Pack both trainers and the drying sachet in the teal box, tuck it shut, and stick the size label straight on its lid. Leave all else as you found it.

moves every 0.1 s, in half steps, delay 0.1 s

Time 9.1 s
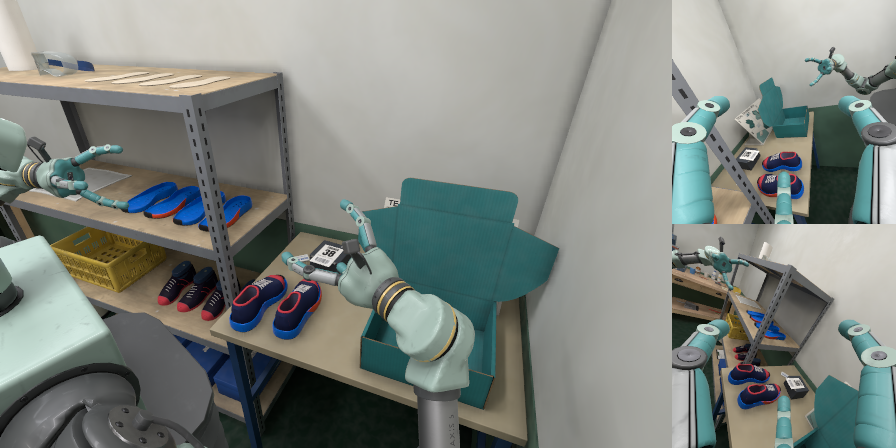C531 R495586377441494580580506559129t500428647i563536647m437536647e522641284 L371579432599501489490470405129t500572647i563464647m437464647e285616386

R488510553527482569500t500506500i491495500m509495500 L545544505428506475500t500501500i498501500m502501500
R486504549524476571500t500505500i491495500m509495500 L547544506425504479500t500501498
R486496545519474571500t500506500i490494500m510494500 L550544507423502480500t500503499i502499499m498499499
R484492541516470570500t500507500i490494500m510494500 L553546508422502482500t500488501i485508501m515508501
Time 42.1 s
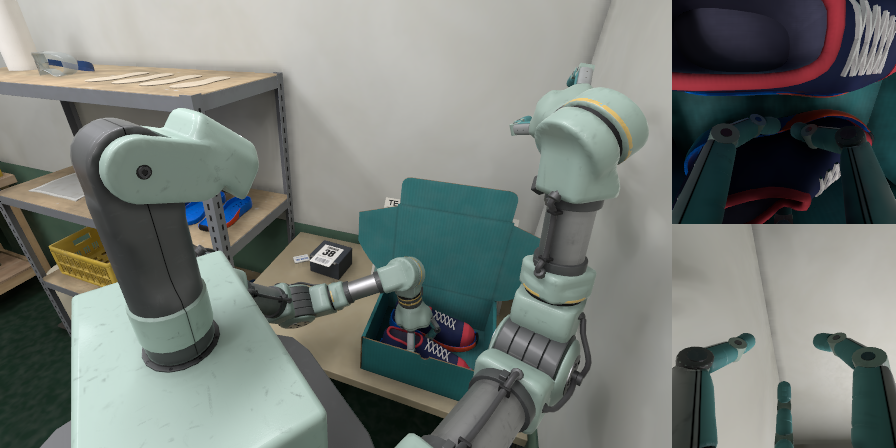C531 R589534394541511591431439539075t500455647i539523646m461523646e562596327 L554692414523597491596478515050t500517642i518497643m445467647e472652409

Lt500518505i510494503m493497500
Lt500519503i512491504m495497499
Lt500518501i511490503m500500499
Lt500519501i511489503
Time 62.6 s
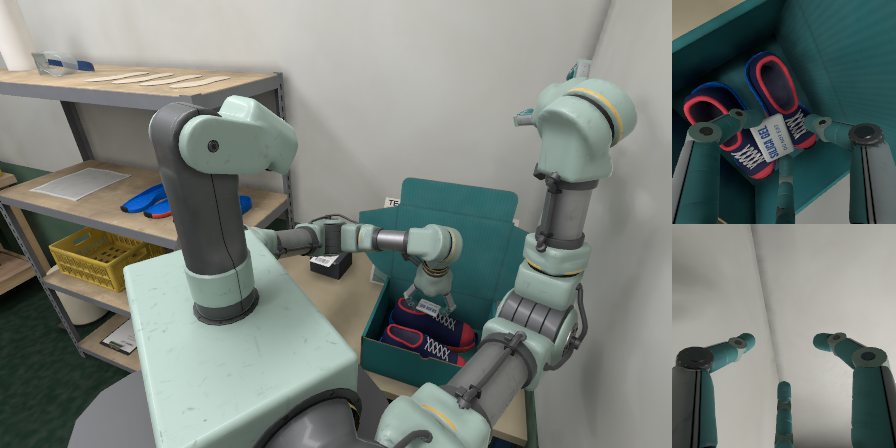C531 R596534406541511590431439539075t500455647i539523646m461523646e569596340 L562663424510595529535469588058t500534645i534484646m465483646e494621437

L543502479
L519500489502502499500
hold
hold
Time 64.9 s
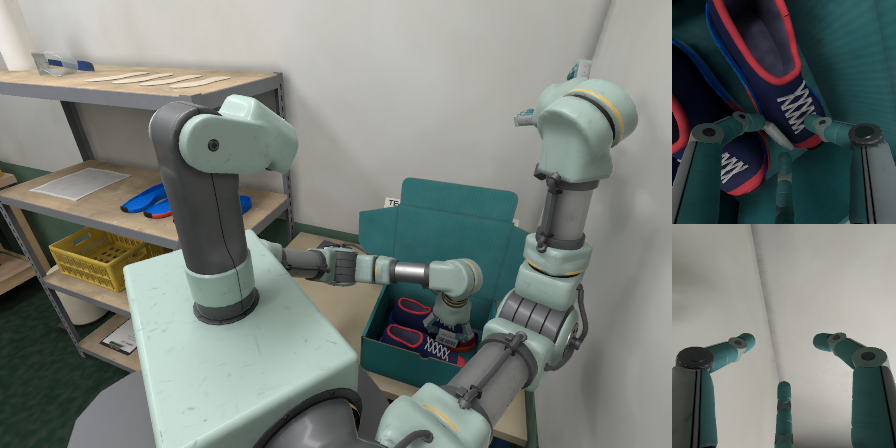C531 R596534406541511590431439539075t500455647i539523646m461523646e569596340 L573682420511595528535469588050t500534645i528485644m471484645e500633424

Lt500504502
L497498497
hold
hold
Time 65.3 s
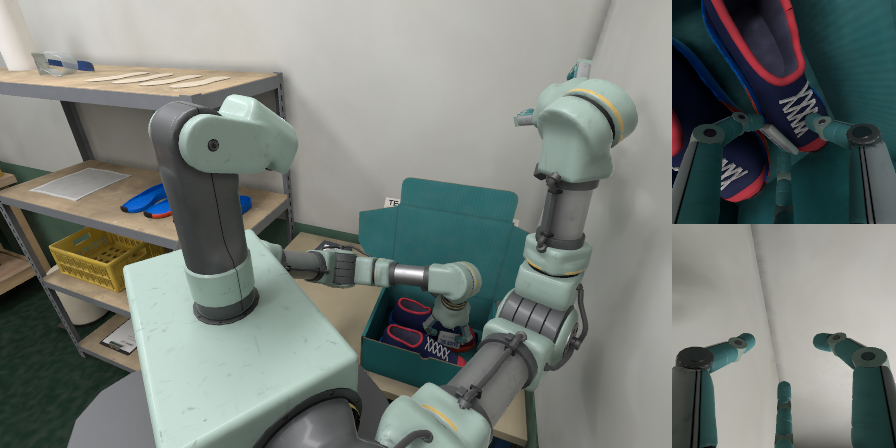C531 R596534406541511590431439539075t500455647i539523646m461523646e569596340 L573683420511595529535469588056t500536647i530482646m469482646e499634423

Lt500508500i508496500m493496500
Lt500513500i512493500m488493500
hold
hold
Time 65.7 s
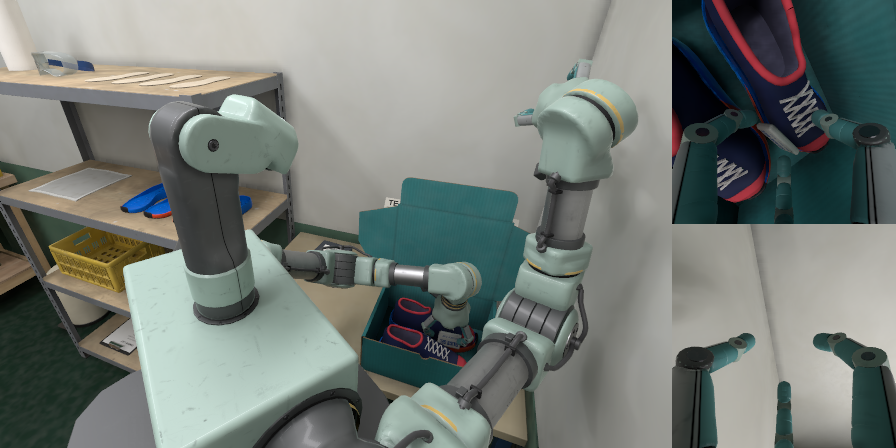C531 R596534406541511590431439539075t500455647i539523646m461523646e569596340 L573683420511595529535469588075t500546647i539478646m461478647e499634423

hold
hold
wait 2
L499472498t500498500i498501500m502501500
L499444498t500495500i493504500m507504500
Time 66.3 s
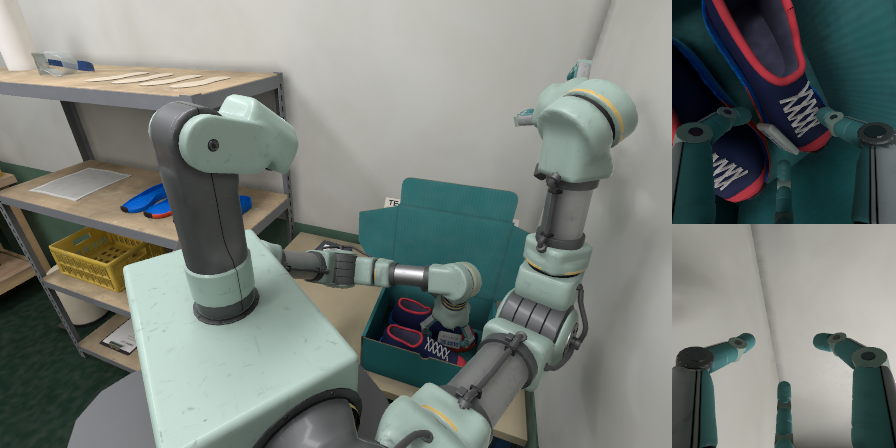C531 R596534406541511590431439539075t500455647i539523646m461523646e569596340 L573683420511595529535469588084t500550647i543475646m457475647e499634423

L499410498t500499500i498501500m502501500
L497390500500502497500t500495500i494503500m506503500
L492374499496510490500t500499500i500500501m500499500
L486364502496518483500m500499500e487444549
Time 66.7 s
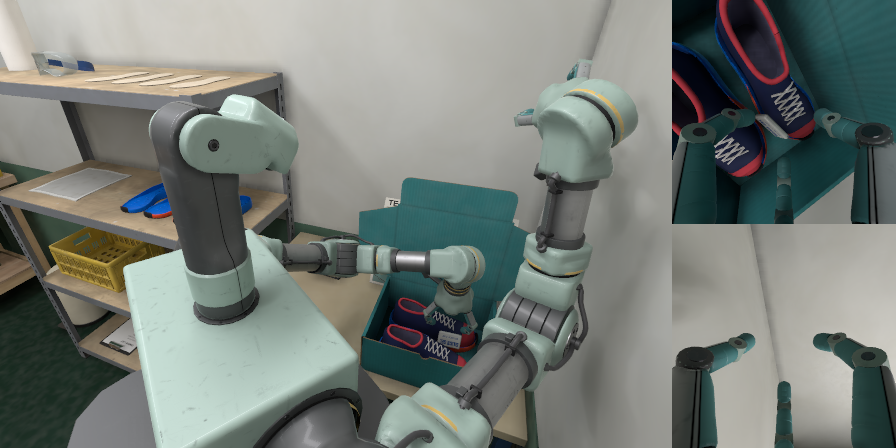C531 R596534406541511590431439539075t500455647i539523646m461523646e569596340 L573670420512595528536469588073t500545647i538478646m462478647e501628426

L477354501502518485500i502499500m499499500e489424552
L473350500515508490500m499500500
L473348500531492487500e513356542
L477352504538480477500e513338534
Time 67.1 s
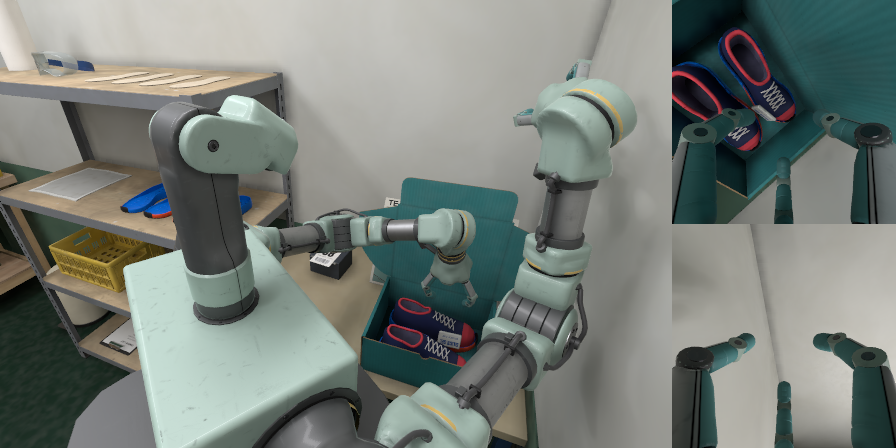C531 R595534407541511590431439539075t500455647i539523646m461523646e569596340 L570646421523593530540463584075t500545647i539477647m461477647e499616435

L478360514541476465500e495348531
L480376523539480456500e484380527
L483398526531486457500e476430524
L486426523521494463500e473472521
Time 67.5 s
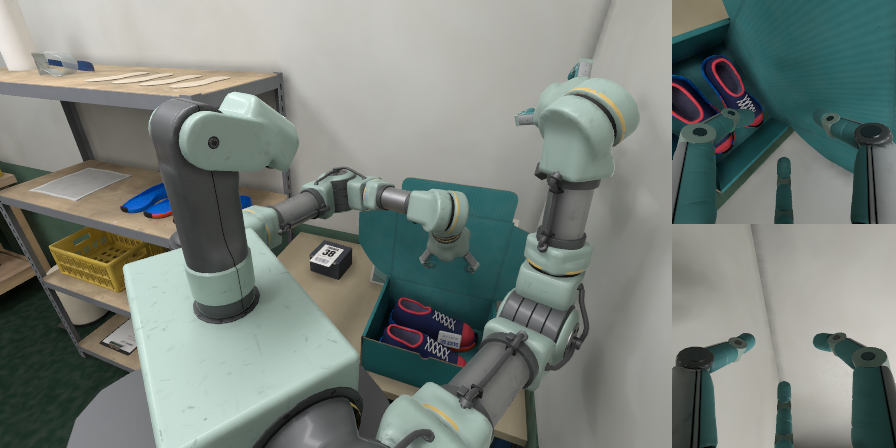C531 R596534406541510590431439539075t500455647i539523646m461523646e569596340 L568623424535577553520438576075t500545647i540477647m461477647e499590441

L490454516
L495474510506500489500
hold
L499496496502500499500
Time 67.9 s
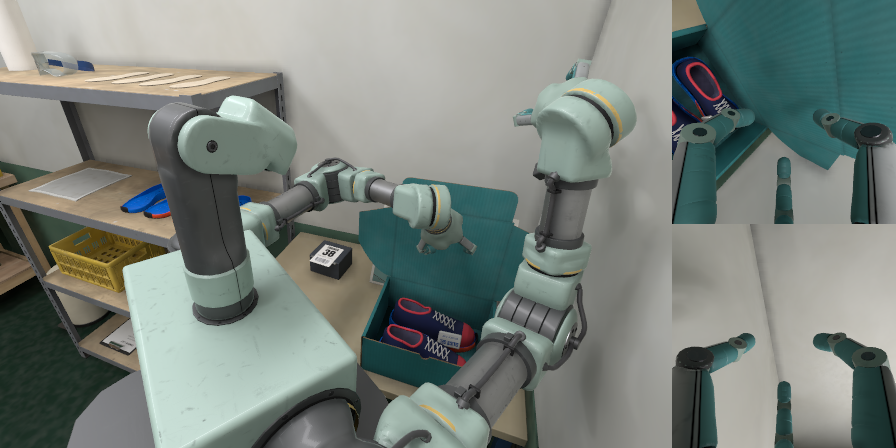C531 R595534407541511590431439539075t500455647i539523646m461523646e569596340 L566616428543568559510431572075t500545647i540477647m461477647e495585444

hold
hold
hold
B500500501
B496501510
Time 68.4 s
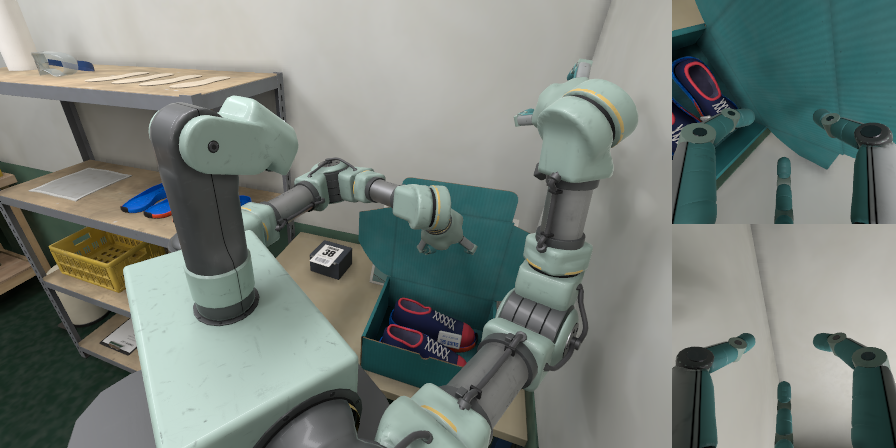C531 R596534406541511590431439539075t500455647i539523646m461523646e569596340 L566616427544568559510431572075t500545647i540477647m461477647e495585444

B489501527
L495496497 B480501545
B475502558
B473502563
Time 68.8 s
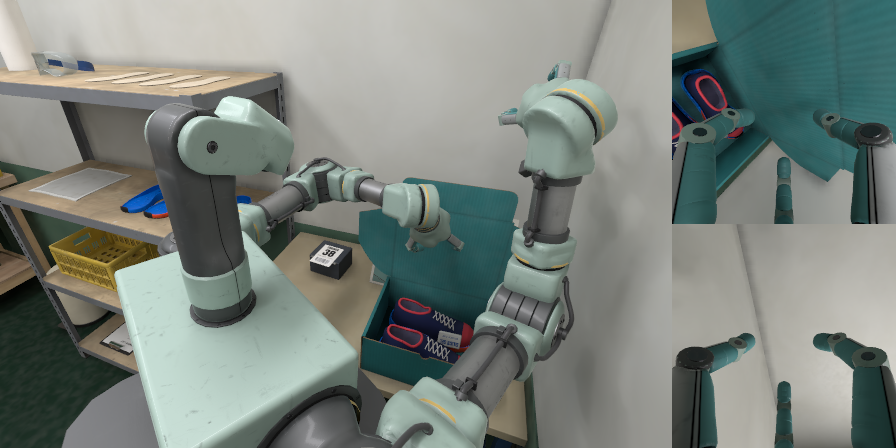C531 R588535414535511593429439534075t500455647i539523646m461523646e564596345 L557617432539568562505431572075t500545647i540477647m461477647e483584444

B475502559
B479502548
B487502531
hold
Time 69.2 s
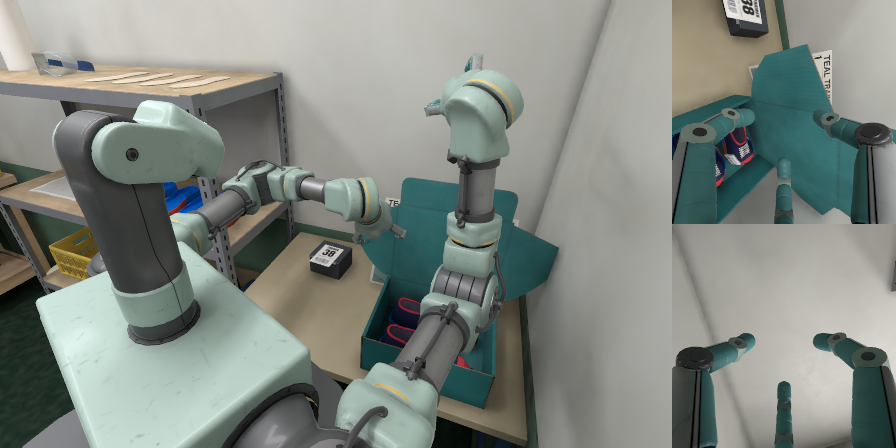C531 R557533426519510598423439521075t500455647i539523646m461523646e549596356 L524615440529568568492431572075t500545647i540477647m461477647e452585440

hold
hold
hold
hold
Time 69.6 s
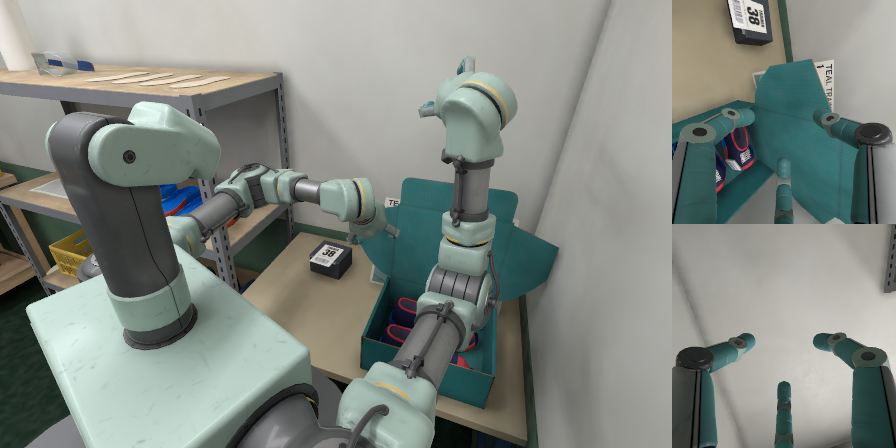C531 R558535429517511598424439520075t500455647i539523646m461523646e547596357 L524616441527568568492431572075t500545647i540477647m461477647e449586439

hold
hold
hold
hold
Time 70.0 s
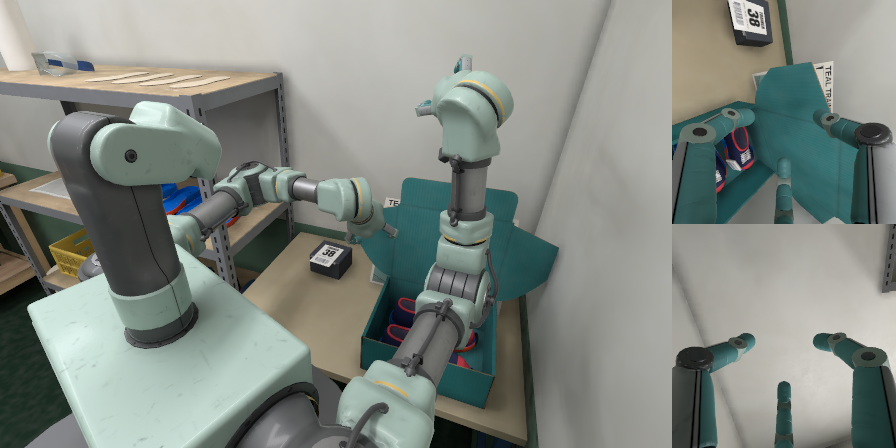C531 R555534428517510598423439520075t500455647i539523646m461523646e547596357 L522616441527568568491431572075t500545647i540477647m461477647e449585439

R517516498498494496500 L508500507
R526536498496488491500 L509500518
R538564499491482487500 L510500524
R547586501486482485500 L509500522
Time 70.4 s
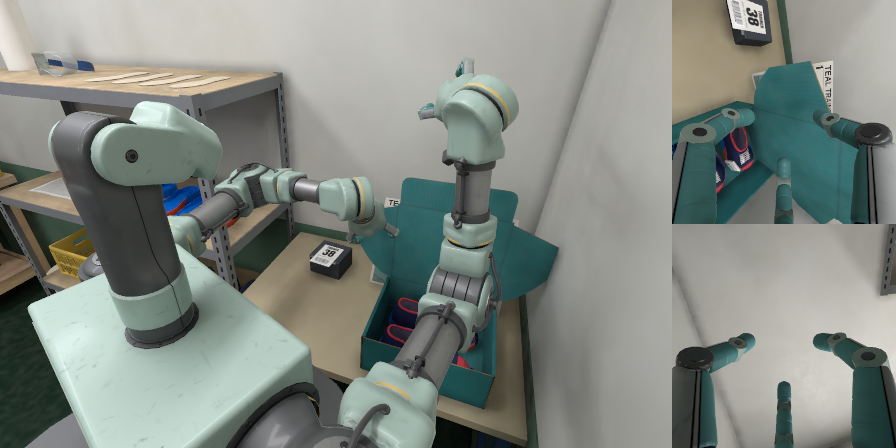C531 R557536429515511598422441519075t500455647i539523646m461523646e548598356 L523616443527568568491431572075t500545647i540477647m461477647e449586439

R551606504476490487500e529552468 L505498515501500502500
R549618505468502494500e517546476
R541626506461516502500e503538487
R536628509454526507500e496526496
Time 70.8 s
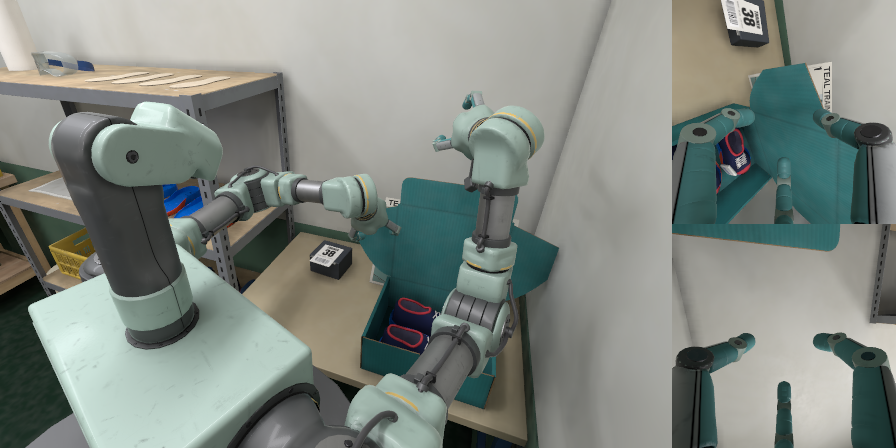C531 R565553430509522597417449520075t500455647i539523646m461523646e554606351 L524617446526568568492431572075t500545647i540477647m461477647e448589440

R534628510452530506500e490518503
R535626512452530506500e488516504
R535618512461528506500e487522502
R532606515473524504500e488526499
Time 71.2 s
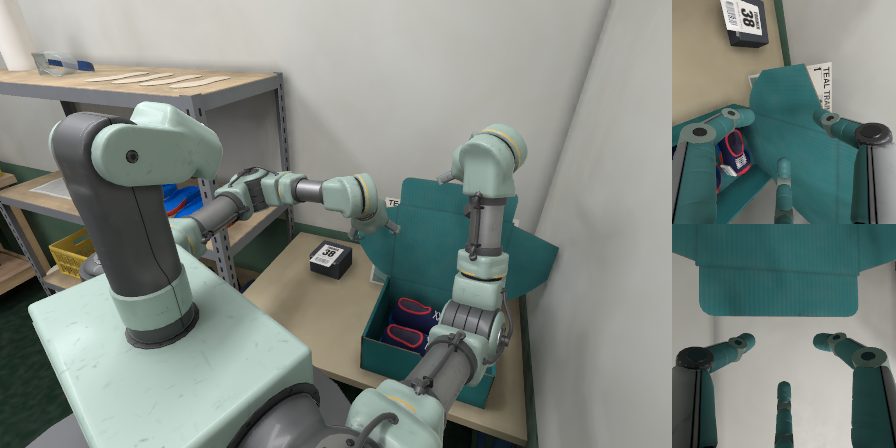C531 R572575432522547586423454545075t500455647i539523646m461523646e552610350 L524616446526568568492431572075t500545647i540477647m461477647e448589440

R528584524488516504500
R521564534500508500500
R520556544510504497500
R519554548516502492500
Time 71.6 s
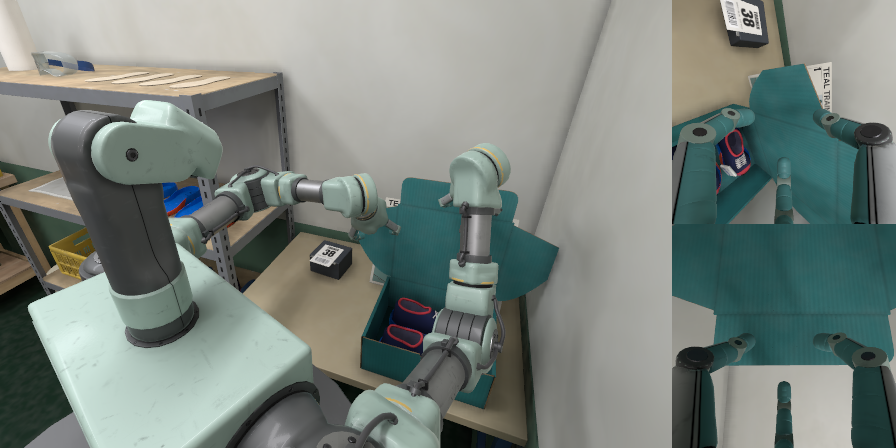C531 R577592436530556577430458557075t500455647i539523646m461523646e551615350 L524616446526568568492431572075t500545647i540477647m461477647e448588440

R517556539526500489500
R512552523535500485500
R503544505543500483500
R497532495545500482500
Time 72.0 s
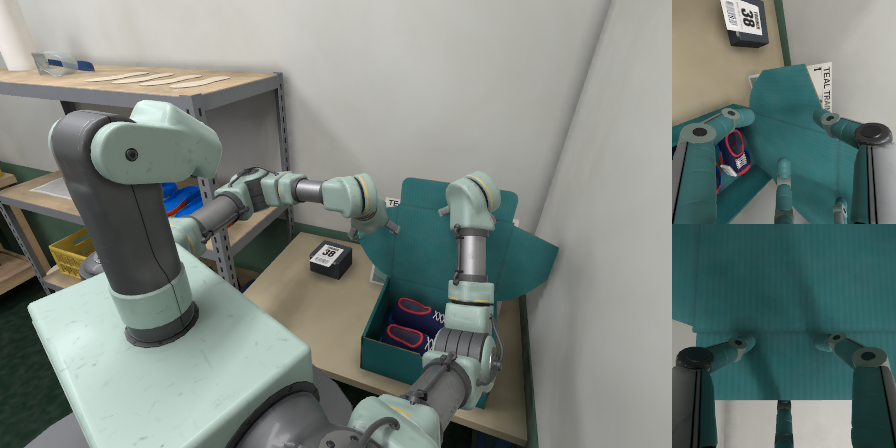C531 R580601443533545583428455553075t500455647i539523646m461523646e551624345 L524617447526568568492431572075t500545647i540477647m461477647e448589440

R495528489545500482500
R496528488545500482500m505497501
R496532488545500482500i502499501m507495500
R497536490545500482500m510494500
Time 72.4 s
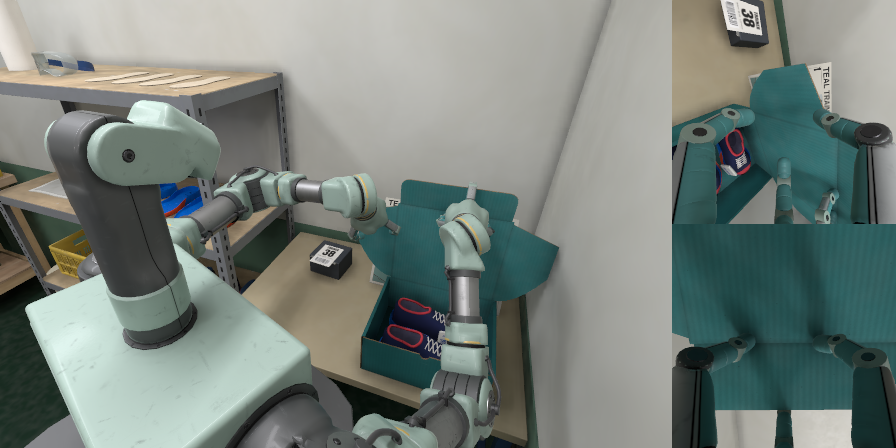C531 R580604443536519591423450540079t500455647i537524646m454527646e549638336 L524616446526568568492431572075t500545647i540477647m461477647e448589440

R498544492543500483500t500502500i500497501m504497500
R498554492543500483500t500507499i492494499m511493500
R498566492539500485500t500513497i484490496m521488499
R498570492533500486500t500516496i480488494m530483498
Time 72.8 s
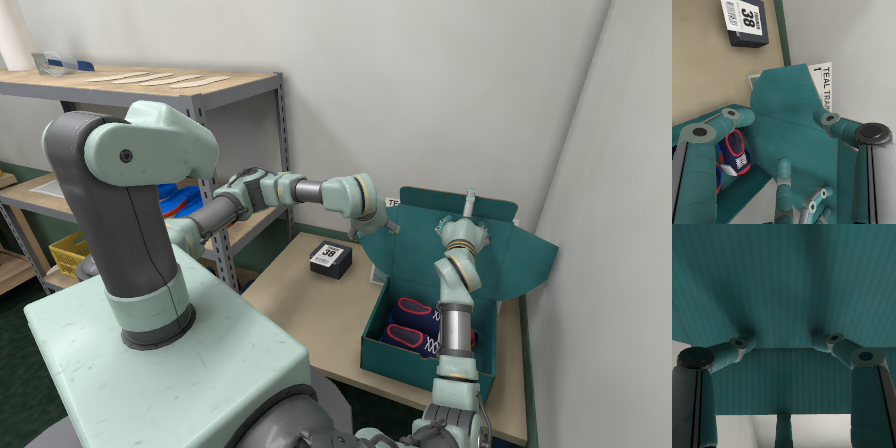C531 R579608441536492593418450527082t500457647i536521647m446531645e545649328 L524616446526568568492431572075t500545647i540477647m461477647e449589439

R496540488517502494500t500493501i509505501m514492501
R496496484496502502500i515509503m506497500
R494452470477502512500m504498500
R491426455461500517500m505497500
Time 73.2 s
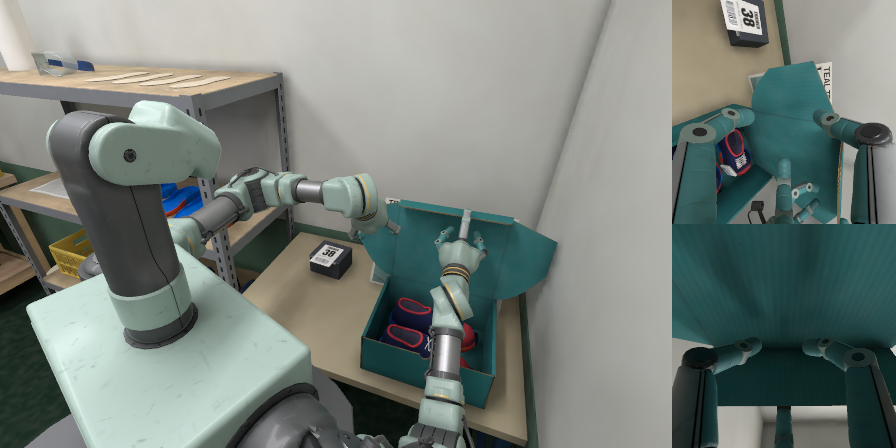C531 R579615440536478591415451522067t500459646i533519646m460523647e539656324 L524617446526568568492431572075t500545647i540477647m461477647e449589439

R488416435453500519500
R486418422452498519500t500499500
R498444410454496516500m499500500e563444505
R518478402457494517500m497501500
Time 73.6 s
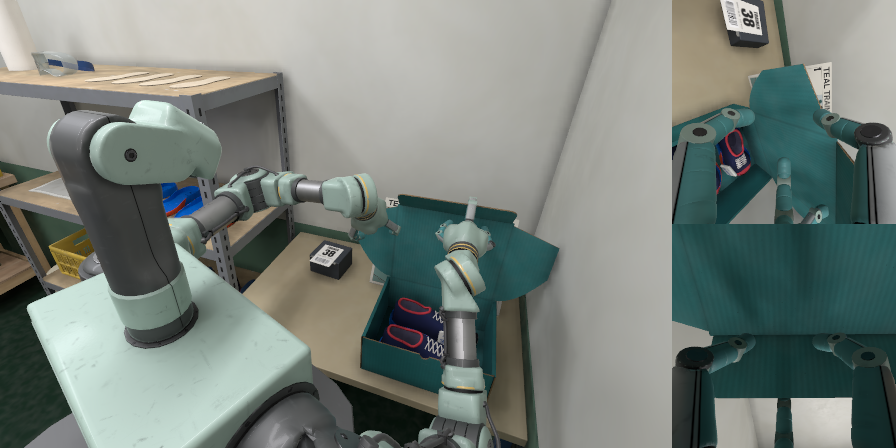C531 R577604432537504593421449533072t500455647i539523646m464521647e549649325 L524616446526568568492431572075t500545647i540477647m461477647e448589439

R545518406458496523500m497502500
R568542422460504536500
R587556441459514543500 L500496496
R599562462459520543500
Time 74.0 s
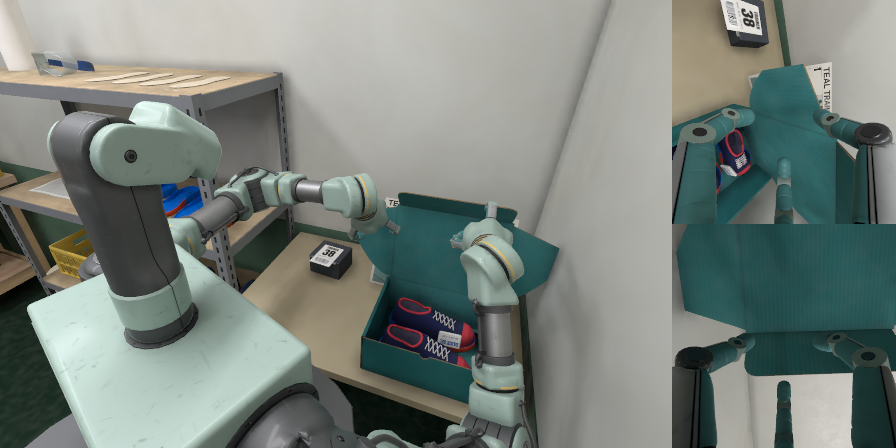C531 R583604417533530590427449544074t500455647i539523646m461522647e559642321 L524616446526568568492431572075t500545647i540477647m461477647e448589439

R606556479458524537500
R606542492459524529500
R590524502465520520500
R571510507474516511500
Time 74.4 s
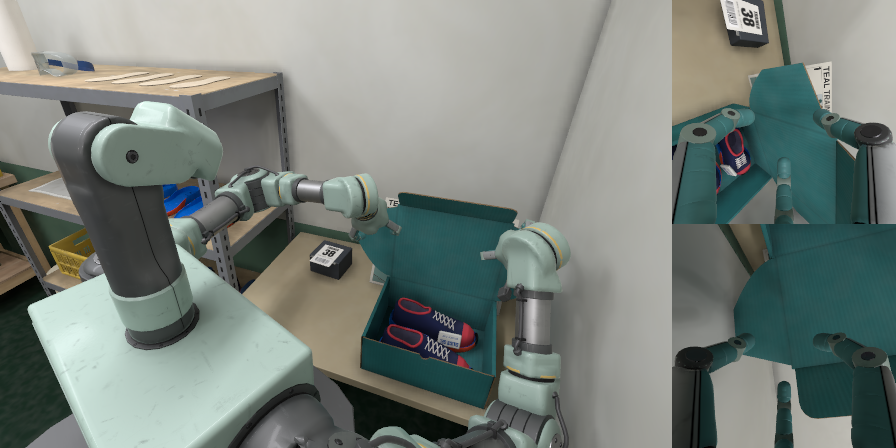C531 R600615412533557575445447565074t500455647i539523646m461523647e566632321 L524616446526568568492431572075t500545647i540477647m461477647e449589439

R543502506484510504500
R519496502491506500500
R504496498
hold
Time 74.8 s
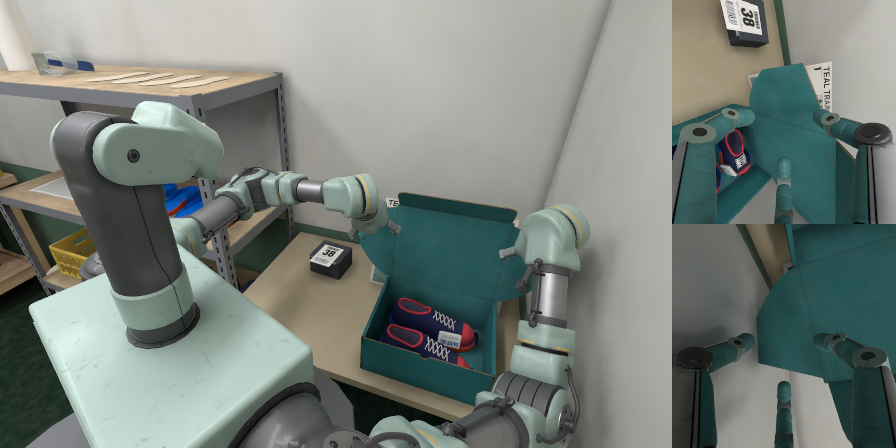C531 R610617413535567565453453574075t500455647i539523646m461523647e569624326 L524616446526568568492431572075t500545647i540477647m461477647e449588439

hold
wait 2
R497496499
R496496502
hold
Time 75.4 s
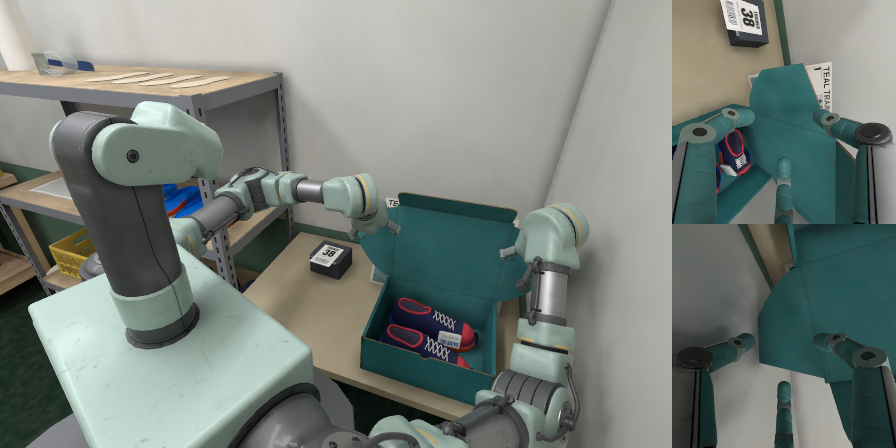C531 R610617413536568565453453575075t500455647i539523646m461523647e569624326 L524616446526568568492431572075t500545647i540477647m461477647e449588439

hold
hold
R504498513495500503500 L501498515494500501500
R512498530491502504500 L505498533488500504500
R521500547485502505500 L509500554482500504500
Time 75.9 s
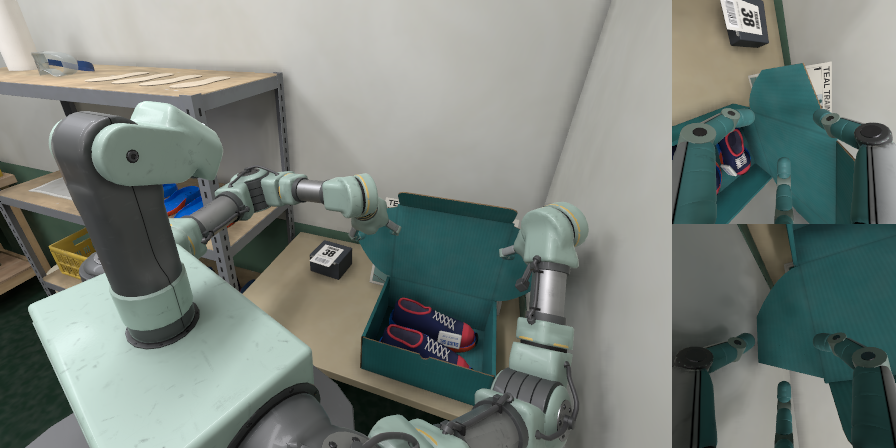C531 R610617414535568564453454575075t500455647i539523646m461523647e569623327 L525616447526569568492431572075t500545647i540477647m461477647e448589440

R525500559481504507500 L510502566480500505500
R527506558481504507500 L509508567480500505500
R523514551483502506500 L508514561485500505500
R516526532488502504500 L505526542488500504500e508538494
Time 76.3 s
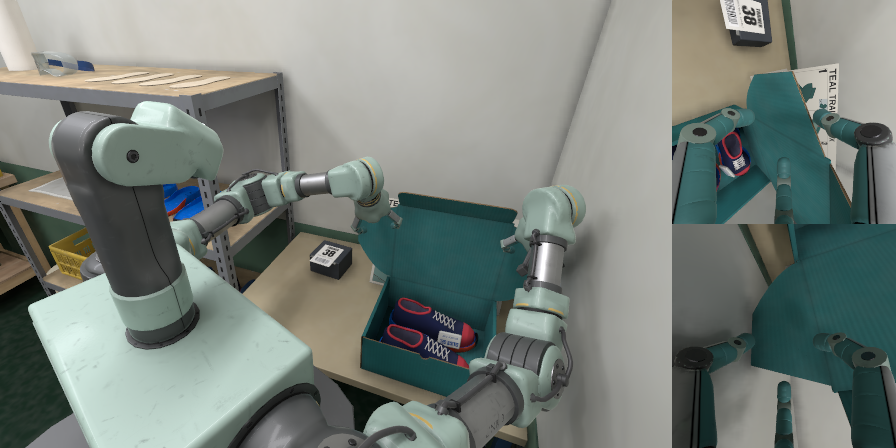C531 R615618423533575557456459580075t500455647i539523646m461523647e567611336 L526617456524576560494439579075t500545647i540477647m461477647e448592440

R508536516 L504536522
R502540504 L501542506
R499540498498500501500 L500540500
R498528496 L498526496
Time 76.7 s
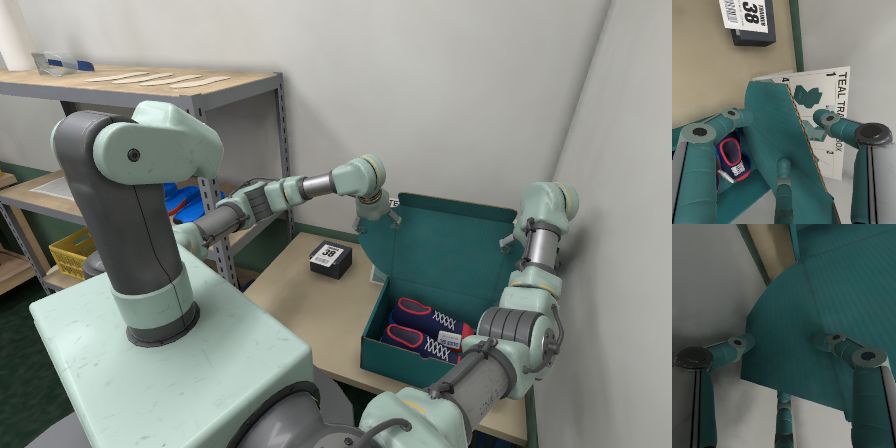C531 R617624428532579552457463582075t500455647i539523646m461523647e565605340 L527623462522580556495444583075t500545647i540477647m461477647e448598439

R497514495500500500500 L498512496
L498502496
hold
hold
